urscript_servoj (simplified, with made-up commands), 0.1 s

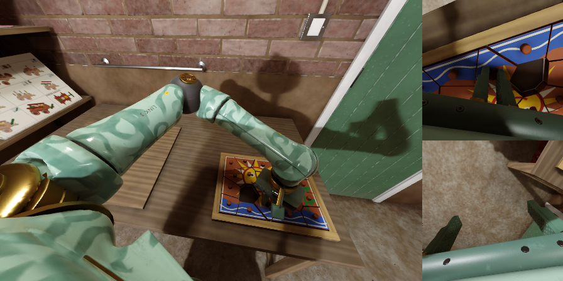R joints 100 78 -70 122 -129 132 -159, 402 -364 1000, 1 1 -100, 42 91 1, 110. L joints 107 15 -109 105 114 -85 110, 440 24 839, 1 0 -100, 6 100 0, 13. Torso joints 242. Base. Head 37 42. Camera 175 50 1283, 59 45 -67, 60 -80 0
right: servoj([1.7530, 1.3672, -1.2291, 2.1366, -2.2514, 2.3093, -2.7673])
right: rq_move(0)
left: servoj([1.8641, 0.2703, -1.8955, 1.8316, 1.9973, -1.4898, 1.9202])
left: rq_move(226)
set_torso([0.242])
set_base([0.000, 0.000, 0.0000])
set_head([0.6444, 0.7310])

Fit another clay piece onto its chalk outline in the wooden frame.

left: servoj([1.8573, 0.2680, -1.8978, 1.8286, 1.9886, -1.4861, 1.9199])
left: rq_move(254)
set_base([0.000, 0.000, 0.0002])
